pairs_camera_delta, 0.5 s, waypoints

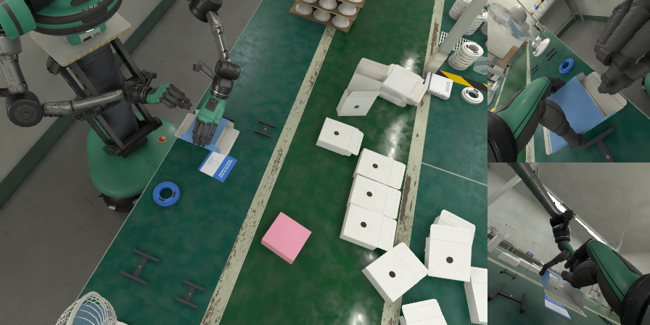R -194 -197 1158, 83 52 19, 41 -34 -85, 0, tips 15 36 124, 16 57 125, 6 43 74, -9 40 66, -21 39 59. L -129 -115 1162, -8 54 84, 48 -72 51, 96, tips 15 17 119, 21 -110 121, 4 -109 123, -13 -109 120, -28 -103 103. Base. Camera 1039, 6 -50 -86

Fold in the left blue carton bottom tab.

R: position x=-1 y=+1 z=-1 rotation rx=+0.1 ry=+0.1 rz=+0.0 thumb thumb_x=+0 thumb_y=+0 thumb_z=+0 index index_x=+0 index_y=+0 index_z=+0 middle middle_x=+0 middle_y=+0 middle_z=+0 ring ring_x=+0 ring_y=+0 ring_z=+0 little little_x=+0 little_y=+0 little_z=+0 | L: position x=-1 y=+1 z=-1 rotation rx=+0.1 ry=+0.1 rz=+0.0 thumb thumb_x=-1 thumb_y=-3 thumb_z=+1 index index_x=-1 index_y=+8 index_z=+3 middle middle_x=+0 middle_y=+1 middle_z=+1 ring ring_x=+0 ring_y=+0 ring_z=+0 little little_x=+0 little_y=-1 little_z=+0 | base forward=-26 left=+68 turn_left=+0.0
